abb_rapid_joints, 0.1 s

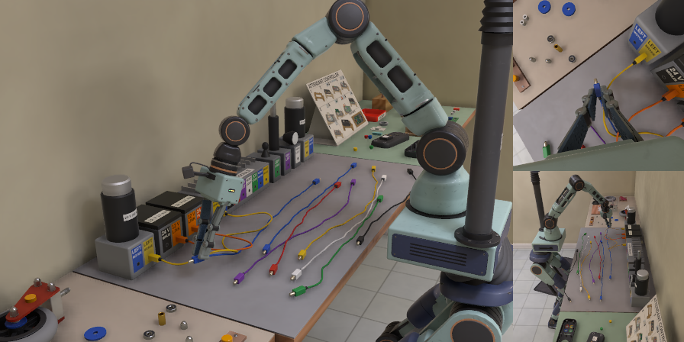R joints -6 34 31 107 -8 25 -32, 476 342 80, 14 35 -93, 93 -36 0, 12. Torso joints 307. Base. Camera -226 1261 661, 48 -81 -33, -86 -50 -3
MoveAbsJ [-6.4,34.4,31.2,107.0,-8.1,25.0,-32.1], vmax, fine, tool0;
g_MoveTo 12.2;
Set_torso [307.4];
Set_base [0.0,0.0,0.0];

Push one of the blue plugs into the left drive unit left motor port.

MoveAbsJ [-13.7,33.1,24.3,106.1,-7.6,23.3,-21.2], vmax, fine, tool0;
g_MoveTo 0.0;
